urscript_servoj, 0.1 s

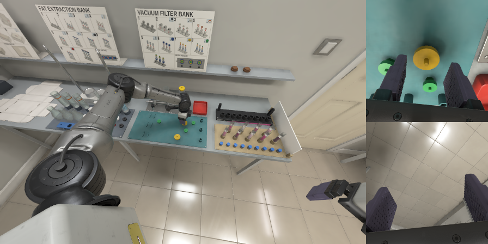R joints 105 37 -86 110 106 -98 74, 464 -138 1199, 0 0 -100, 0 -100 0, 94. L joints 74 64 -104 85 85 -61 -29, 495 473 842, 0 0 -100, 80 61 0, 53. Torso joints 375. Head 55 54. Camera 201 60 1515, 33 48 -81, 82 -57 0
servoj([1.8322, 0.6529, -1.4997, 1.9112, 1.8452, -1.7151, 1.2851]) # right
rq_move(0) # right
servoj([1.2879, 1.1200, -1.8072, 1.4919, 1.4750, -1.0692, -0.5087]) # left
rq_move(111) # left
set_torso([0.375])
set_head([0.9662, 0.9492])

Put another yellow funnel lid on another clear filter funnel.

servoj([1.2821, 1.1168, -1.8072, 1.4864, 1.4742, -1.0629, -0.5099]) # left
